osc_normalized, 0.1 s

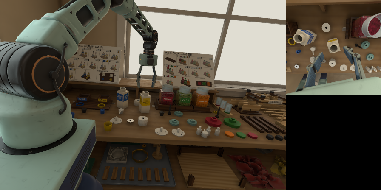R 585 -272 1049, -1 0 -100, 25 -97 0, 80. Base. Camera -255 -218 1289, 94 -4 -35, -2 -100 8

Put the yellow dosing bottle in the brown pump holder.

[0.009, -0.004, -0.110, 0.000, 0.000, 0.000, -0.16, 0.000, 0.000, 0.000]
